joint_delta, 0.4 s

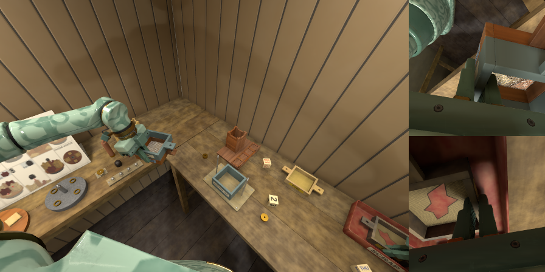R joints 36 63 -68 46 -80 61 67, 370 -570 876, 16 26 -95, -86 51 -1, 7. L joints 49 72 -60 109 -116 88 96, 382 325 1067, 0 -31 -95, 100 0 0, 8. Torso joints 495. Base. Camera 103 22 1535, 68 19 -71, 28 -96 0

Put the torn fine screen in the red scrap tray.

R500494500491500500496493 L500501501501500499501493 B500500500
